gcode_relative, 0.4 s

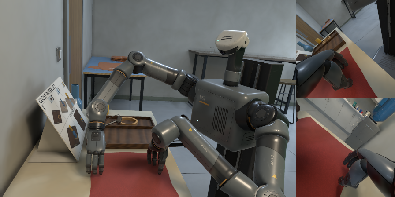R 593 -84 29, 0 -1 -100, 37 93 -1, 41, tips 17 18 124, 26 76 125, 6 76 125, -15 76 121. L 375 0 28, -1 0 -100, 38 93 -1, 42, tips 17 -18 123, 26 -75 125, 6 -76 125, -15 -76 121. Base. Camera 850 667 543, -49 -82 -28, -87 49 9

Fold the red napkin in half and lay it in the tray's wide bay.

T1 G91 G1 X-0.5 Y0.4 Z-17.7
T2 G91 G1 X-0.9 Y-0.2 Z-16.8 A0.0 B0.0 C0.0 S41.5
